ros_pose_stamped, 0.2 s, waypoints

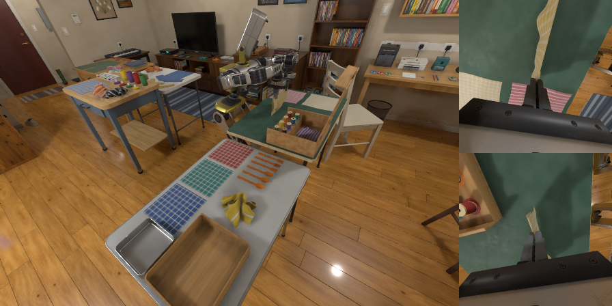R 302 30 143, 0 1 -100, -100 -3 0, 2. L 295 201 142, 0 -1 -100, -100 -4 0, 2. Base. Camera 899 -1179 728, -52 57 -63, 78 63 -7
right_pose: {position: {x: 0.3018, y: 0.0300, z: 0.1433}, orientation: {x: -0.719, y: 0.695, z: 0.002, w: 0.002}}
right_gripper: {position: 0.0020}
left_pose: {position: {x: 0.2950, y: 0.2007, z: 0.1417}, orientation: {x: 0.721, y: -0.693, z: 0.002, w: 0.004}}
left_gripper: {position: 0.0021}
base: {forward: 0.0000, left: 0.0000, turn_left: 0.000}

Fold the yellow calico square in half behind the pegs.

right_pose: {position: {x: 0.3025, y: 0.0298, z: 0.1469}, orientation: {x: -0.719, y: 0.695, z: 0.001, w: 0.001}}
right_gripper: {position: 0.0025}
left_pose: {position: {x: 0.2958, y: 0.2013, z: 0.1457}, orientation: {x: 0.721, y: -0.693, z: 0.001, w: 0.003}}
left_gripper: {position: 0.0035}
